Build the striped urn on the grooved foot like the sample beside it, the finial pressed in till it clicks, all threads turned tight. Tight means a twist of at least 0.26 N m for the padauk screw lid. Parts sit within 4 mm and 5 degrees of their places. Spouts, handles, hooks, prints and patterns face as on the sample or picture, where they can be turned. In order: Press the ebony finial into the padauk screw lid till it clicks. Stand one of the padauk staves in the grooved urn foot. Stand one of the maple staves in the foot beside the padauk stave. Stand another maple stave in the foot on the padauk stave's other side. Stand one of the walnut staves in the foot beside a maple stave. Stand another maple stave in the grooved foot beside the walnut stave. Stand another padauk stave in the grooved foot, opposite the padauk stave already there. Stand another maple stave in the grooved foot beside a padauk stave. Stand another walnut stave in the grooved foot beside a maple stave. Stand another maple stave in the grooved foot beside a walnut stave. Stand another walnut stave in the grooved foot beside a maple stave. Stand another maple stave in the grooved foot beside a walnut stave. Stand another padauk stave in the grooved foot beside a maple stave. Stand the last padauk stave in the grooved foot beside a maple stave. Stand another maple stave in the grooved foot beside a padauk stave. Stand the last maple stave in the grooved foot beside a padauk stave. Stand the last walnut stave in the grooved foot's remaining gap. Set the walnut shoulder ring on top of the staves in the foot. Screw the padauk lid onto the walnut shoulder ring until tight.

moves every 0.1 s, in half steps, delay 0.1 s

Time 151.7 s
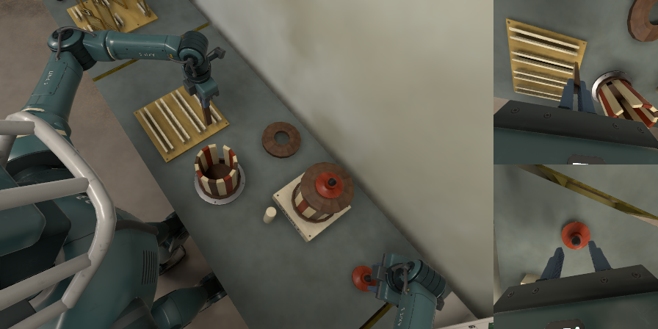C568 R590699247500600500464500407047e541615198 L469675370499600501554501416009e393626377

L533500431499570498500
L532502429500570500500
L531502430500566500500
L526504438500548500500
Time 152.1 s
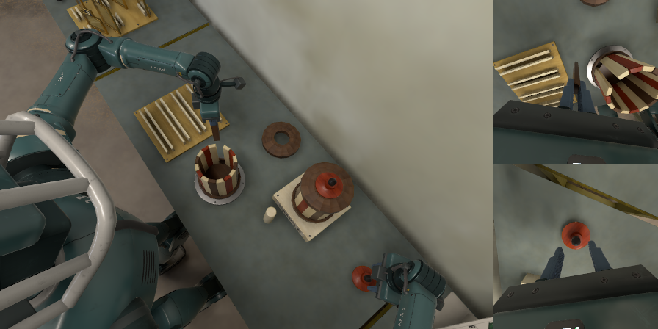C568 R590699247500600500464500407047e541615198 L476675355500600501503501400009e403627377

L522506447500528500500
L518506456500512500500
L514506468497504499500
L506504483
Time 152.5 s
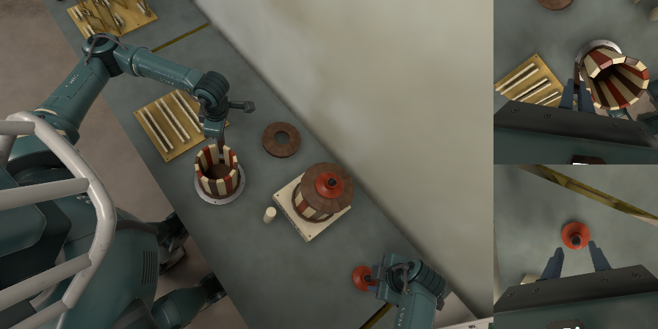C568 R590699247500600500464500407047e541615198 L481676344500600501484501401009e412629375

L501502495500500500500
hold
hold
L500502493
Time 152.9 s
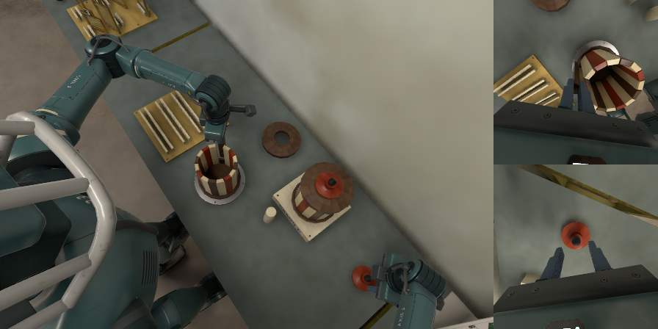C568 R590699247500600500464500407047e541615198 L481677342500600501483501401009e413630375

L498506485
L497508479
L496508481
L498514489
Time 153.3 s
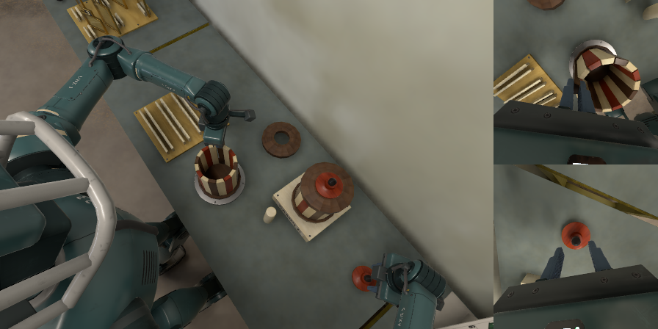C568 R590699247500600500464500407047e541615198 L481678339500600501483501401009e414630374

L500520496
L501522497
L500520500
hold
